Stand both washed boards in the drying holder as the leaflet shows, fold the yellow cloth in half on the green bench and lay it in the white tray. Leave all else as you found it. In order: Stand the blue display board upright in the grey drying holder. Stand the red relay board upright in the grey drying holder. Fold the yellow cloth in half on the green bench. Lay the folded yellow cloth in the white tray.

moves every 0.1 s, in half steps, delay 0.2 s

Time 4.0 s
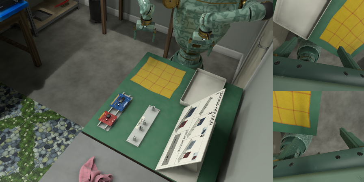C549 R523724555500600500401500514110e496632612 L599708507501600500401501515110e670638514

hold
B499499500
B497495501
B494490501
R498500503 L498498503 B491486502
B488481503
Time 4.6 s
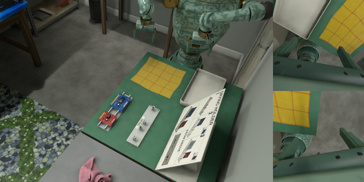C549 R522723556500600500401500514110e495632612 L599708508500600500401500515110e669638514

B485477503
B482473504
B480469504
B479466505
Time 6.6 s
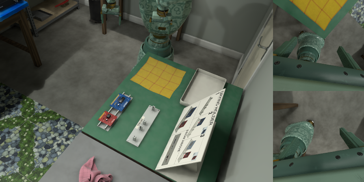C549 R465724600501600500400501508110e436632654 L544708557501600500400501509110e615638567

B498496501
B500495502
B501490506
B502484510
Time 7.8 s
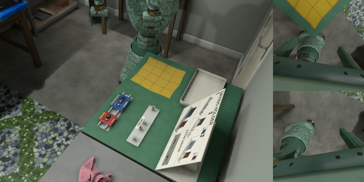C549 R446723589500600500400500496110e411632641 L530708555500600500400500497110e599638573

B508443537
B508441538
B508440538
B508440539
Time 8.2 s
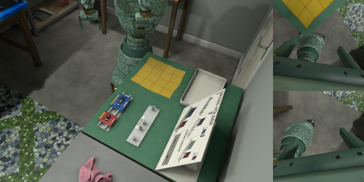C549 R431723575500600500401500486110e392632624 L518708551501600500401500487110e586638576

B509441539
B508442538
B508444536
B507447534
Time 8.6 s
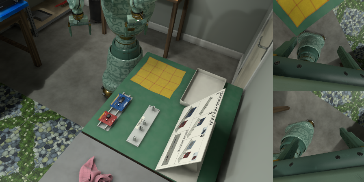C549 R417723559500600500403500474110e373632603 L506708545501600500403501476110e571638578

R502498501 B507449532
B506453530
B505458527
B505463524
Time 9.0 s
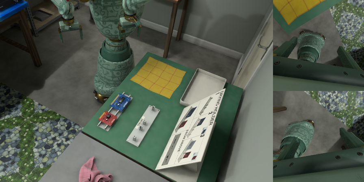C549 R406723543500600500406500465110e357632583 L496708538501600500406501466110e557638577

B504469521
B503474517
B502480512
B502486508
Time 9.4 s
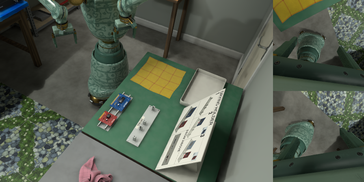C549 R400724532500600501409501459110e348632567 L490708533501600500408501460110e547638576

B501493505
B501497502
B502496502
B505492504
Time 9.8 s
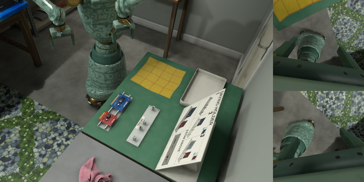C549 R398724528500600501410501457110e344632561 L488708531501600500409501458110e543638576

B507487507
B510482510
B512477512
B514473514
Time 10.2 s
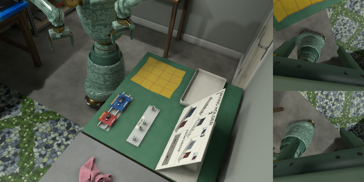C549 R397723524500600500411500455110e343632556 L487708528500600500410501457110e542638574

B516470516
B519466518
B521462520
B523458522
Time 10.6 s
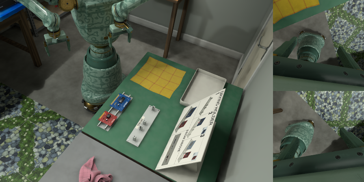C549 R394723511500600500413500452110e339632542 L484708519500600500412501453110e537638568

B525455523
B526453524
B527451526
B529449527
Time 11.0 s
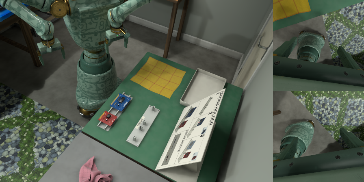C549 R390723491500600500416500446110e334632519 L479708505500600500415501447110e530638557

B530447528
B530446528
B530446529
B531445529
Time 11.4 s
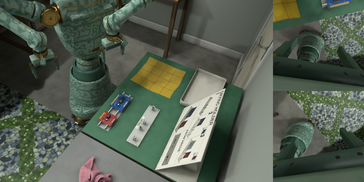C549 R388724466500600501420500439110e329632490 L475708487500600500420501440110e522638543

B531445529
B531445529
B530446528
B530447528
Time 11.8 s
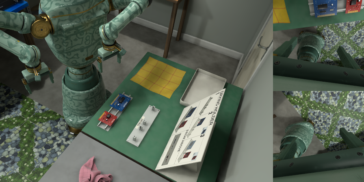C549 R387724439500600501426501433110e327632459 L473708467500600500425501434110e514638528

B529448527
B528450526
B526452525
B525455524
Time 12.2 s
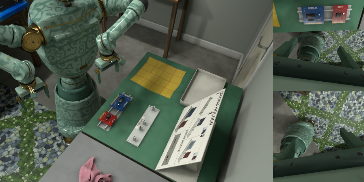C549 R389723414500600501432500427110e327632428 L472708449500600500431501428110e508638512

B523458522
B521461520
B520464519
B518468517
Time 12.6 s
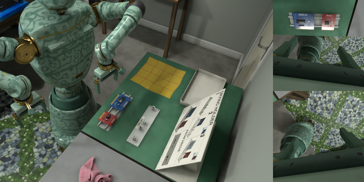C549 R392724393500600501437500423110e329632402 L472708433500600501436501423110e504638499

B515472515
B513476513
B511480510
B508485507
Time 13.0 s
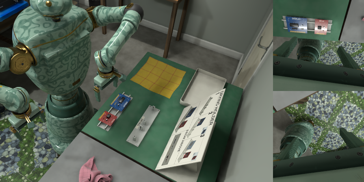C549 R395724378500600501441501420110e332632383 L473708422500600501440501420110e502638489

B505490505
B503494503
hold
hold
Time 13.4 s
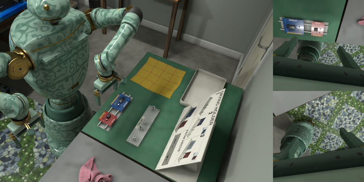C549 R396724372500600501442501418110e334632374 L474708418500600501441501419110e501638484

hold
L504498505500488500500
L511496509500470500500
L522494517500444500500
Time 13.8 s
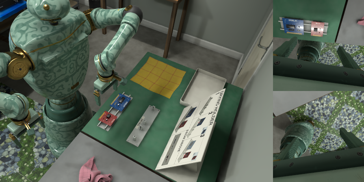C549 R396723371500600501442500418110e334632373 L474708418500600500442501419110e500638483

L530492526500424500500
L535490530500410500500
L538488529500404500500
L538490529502404501500
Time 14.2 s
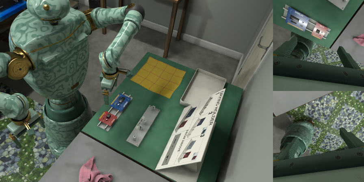C549 R396723371500600501442500418110e334632373 L479707422500600500483500402110e503638487

L538490529502402501500
L538490529500402500500
L537490531500402500500
L537490531500404500500
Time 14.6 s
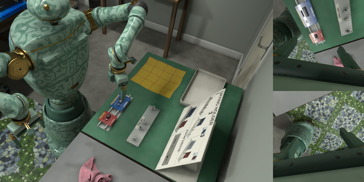C549 R396723371500600501442501418110e334632373 L487705428499600501552501415110e507637495

L538490529500404500500
L538490529502402501500
L538490529502402501500e506492535
L538490529500402500500
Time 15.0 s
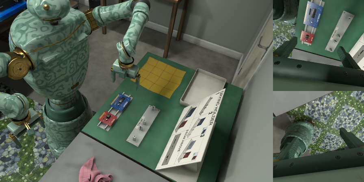C549 R396723371500600501442500418110e334632373 L495703434499600500595501469110e510636503

L538488529500404500500
L538490529502404501500
L538490529502402501500
L538490529501402498500
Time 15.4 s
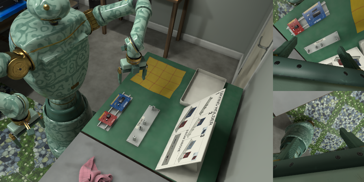C549 R396723371500600501442500418110e334632373 L503701440499600499592501539110e511635511

L537490531501402498500
L537490531502402501500
L538490529502404501497
L538490529502404501500e498492526
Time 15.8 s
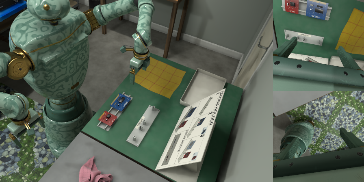C549 R396723371500600501442500418110e334632373 L511699446500600499543501590110e513636518

L538490529500402500500e498494526
L538488529501402498500
L538490529503404500497
L536490528502408501500
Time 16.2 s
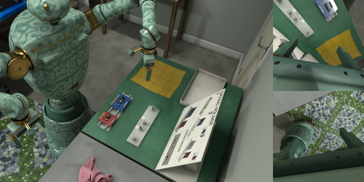C549 R396724371500600501442500418110e334632373 L520697452500600499473501596107e513635524

L532490527502414501500
L524492521500434500500
L517496513500458500500
L508498506500480500500
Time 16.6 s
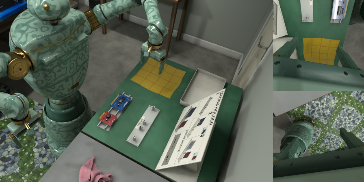C549 R396723371500600501442500418110e334632374 L527695458500600500420500560104e513636529

hold
hold
hold
hold
hold
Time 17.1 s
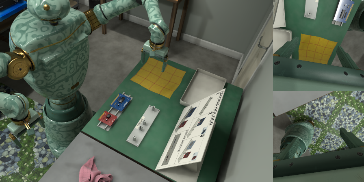C549 R396723371500600501442500418110e334632373 L529694459500600500413500549104e513636530

R504500505502502497500
R511504511506504492500
R521506519511506489500e496512492
R532506525516508482500e496516492
R541506532523512477500e492524491
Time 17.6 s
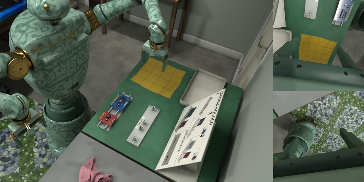C549 R398724373504600504441505420110e333633373 L529694459500600500413500549104e513636530

R552504538526516472500e490532487
R561500542530518468500e488538486
R571492545534524463500e487544485
R580484544539528459500e488552483
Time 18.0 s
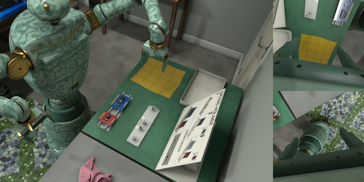C549 R407725380521596519436528428110e332637371 L529694459500600500413500549104e513636530

R589474539546532457500e490556480
R595466531549538457500e492562478
R596458519552544456500e498568480
R596452506556550457500e502574481
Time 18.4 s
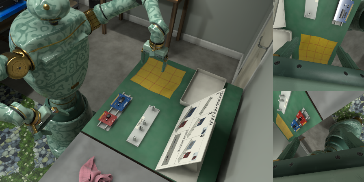C549 R425721389552577537437564457110e330648367 L529694459500600500413500549104e513636530

R595450488559556460500e508578481
R590456471563560465500
R583470458565562472500
R576486448570566481500
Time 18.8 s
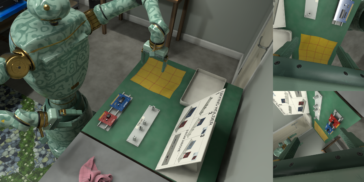C549 R445712388584541536453588510110e330663363 L529694459500600500413500549104e513636530

R573502445580566491500
R576508455598560498500e559586480
R586498478621544500500e577578479
R598472505638528501500e594560477
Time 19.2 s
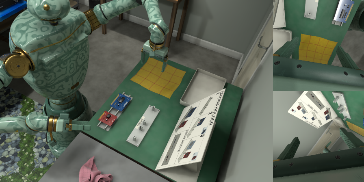C549 R461710378598519509480568571110e336680359 L529694459500600500413500549104e513636530

R605450531646514502500e607540477
R605434554645506506500e614518477
R603428573640500512500e624498480
R599430584632496522500e629478487
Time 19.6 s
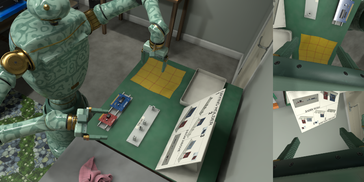C549 R481703380599514509495475597110e355693354 L529694459500600500413500549104e513636530

R592448587621500536500e631464495
R579482581605510554500e625458506
R562518576585518566500e617458515
R544540574566522572500e608456523
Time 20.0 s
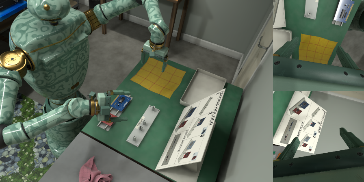C549 R501692397595520524510408538110e381690351 L529694459500600500413500549104e513636530

R524550577549522574500
R504548579539522573500
R487542579528524572500
R472534575517524569500e578450546
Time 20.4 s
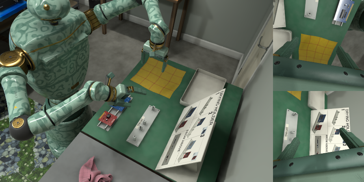C549 R510701412579555527559420491110e404682356 L529694459500600500413500549104e513636530

R464526569511522564500e572454551
R458520561505522559500e564454552
R453512554497520553500e556452551
R453506547493518548500e549454551
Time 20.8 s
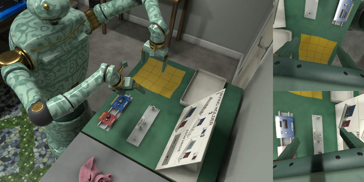C549 R504708427549584524586458470110e421672365 L529694459500600500413500549104e513636530

R454502540490516543500e542456550
R457496532487516536500e534462547
R461494528487514530500e528470542
R466494521488510526500e523474538
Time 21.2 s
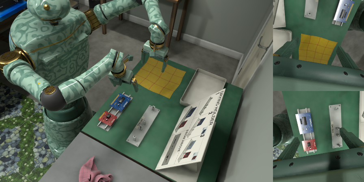C549 R494710436521597514590486459110e431662375 L529694459500600500413500549104e513636530

R471494518488508521500e519474535
R477492513491508515500e515478529
R481494511491506511500e511488521
R488496506494504508500
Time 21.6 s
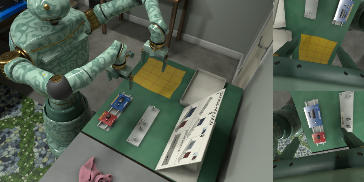C549 R488708440505600504588497453110e436656383 L529694459500600500413500549104e513636530

R492496504
R496498502
hold
hold
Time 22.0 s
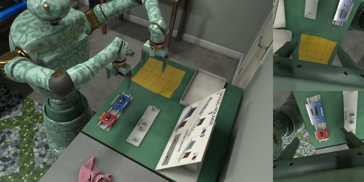C549 R486708442500600500587500450110e438654387 L529694459500600500413500549104e513636530

hold
R500500500 L499502502
R500510500e503506500 L500510500e506514499
R500524500e507514498 L501524498e513534500
R500538500500500503500e509524495 L501540498502500501500e518554499
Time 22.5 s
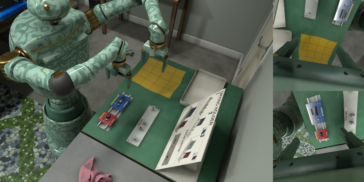C549 R486708441500600500587500451110e438654387 L529695459500600499413500549104e513636530

R503548500e512532491 L503550500e523564500
R503556500e513540490 L500558500e524570501
R500554500e513542490 L499554502e523568503
R499546502e511538489 L497546500e520560500
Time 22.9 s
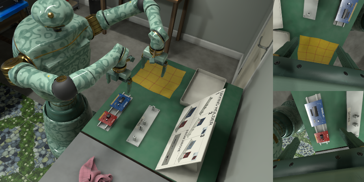C549 R486717441499600500587501451110e440659386 L529704459499600500413499549104e517646530

R500540500e511534489 L500540500e517554501
R497544500e513536490 L498544499e518558499
R499546502e513538490 L500546500e520562500
R499540502e513534490 L499542502e520558500
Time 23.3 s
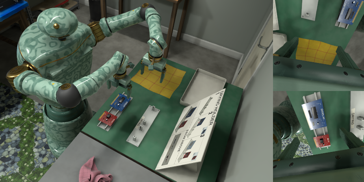C549 R486728441499600500587501451110e443667384 L529715458499600500413500549104e521659531

R499540502e513534490 L498540503e518558499
R497542500e513534490 L496540502e520562500
R499540502e513532493 L497538500e518562499
R499528502e511524493 L497528500e518556499
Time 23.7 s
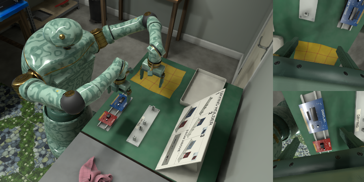C549 R486737441499600500587501451110e445675382 L529724459500600500413500549104e525672531

R496514502500498497500e505510496 L498514503e516544499
R496502502 Le508524499
R496498502500500500500 L496498502
hold
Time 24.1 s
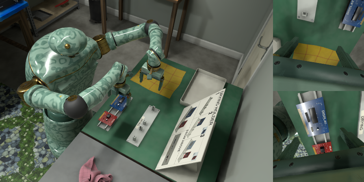C549 R486742441500600500587500451110e448680380 L529729459500600500413500549104e529684531

R500502500 L497502500500500500500
L500502500
R499504502 L500498497500500500497
R497514500 L500494487
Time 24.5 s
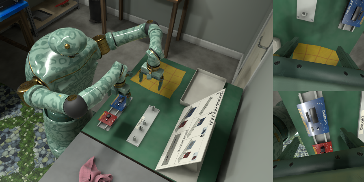C549 R486742442500600500587500451110e448679380 L529729459500600500413500549104e529684531

R496528499500498500490 L499486469500500500479
R496544499 L500478444
R494552501500498500500 L502470426500498497479
R496552499498498499500 L502464413
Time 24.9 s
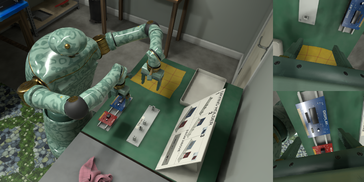C549 R485746442500600500588500452100e448681380 L529727454499600500413500549080e529683528

R497544500 L501462410498500499480
R497532500 L501466414500500500500
R499520502 L502472428500500500497
L502478448
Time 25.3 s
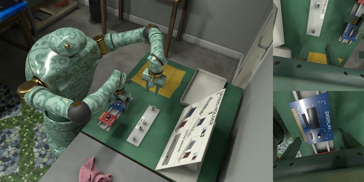C549 R485757442500600499588500453100e450688379 L529720436500600500413500549039e528678510

R500502500 L500486470
hold
hold
hold
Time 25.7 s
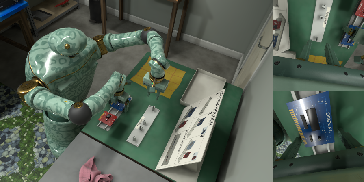C549 R485759442500600500588500453100e451689379 L530716427500600501413499549036e524675498

hold
hold
R499500502500500500472
hold
hold
